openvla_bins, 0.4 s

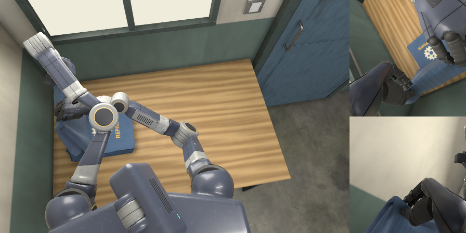R -433 5 959, -78 36 50, -61 -29 -74, 3, tips 15 32 124, 21 50 126, 3 49 127, -13 49 123, -27 49 110. L -461 -140 1017, -61 33 72, -76 2 -65, 1, tips 17 -36 125, 20 -53 126, 6 -51 126, -12 -48 122, -27 -49 109. Base. Camera 1314, 2 -39 -92

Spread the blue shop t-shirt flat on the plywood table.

116 130 127 128 128 128 0 128 128 128 128 128 128 128 128 128 128 128 128 128 128 128 116 130 128 128 128 128 0 128 128 128 128 128 128 128 128 128 128 128 128 128 128 128 128 128 128
